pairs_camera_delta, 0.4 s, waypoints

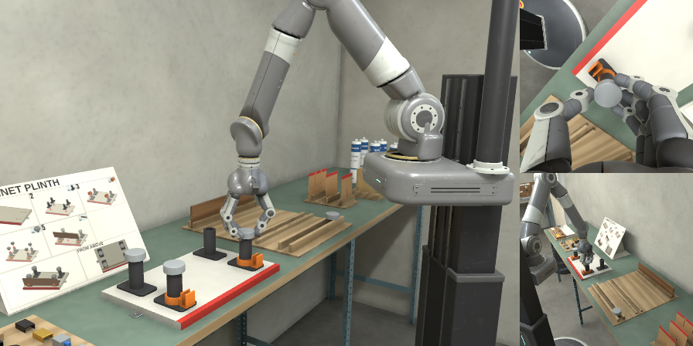R -36 156 1329, -3 98 19, -99 0 -17, 43, tips 0 -31 175, 30 21 176, 0 35 178, -30 21 176. Base. Camera 535, 1 -98 -20

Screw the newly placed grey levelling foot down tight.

position x=-2 y=+0 z=-1 rotation rx=-0.4 ry=+52.8 rz=+11.0 grip=-15 thumb thumb_x=+0 thumb_y=+15 thumb_z=-5 index index_x=+0 index_y=+0 index_z=+0 middle middle_x=+0 middle_y=-16 middle_z=-3 ring ring_x=+0 ring_y=+0 ring_z=+0
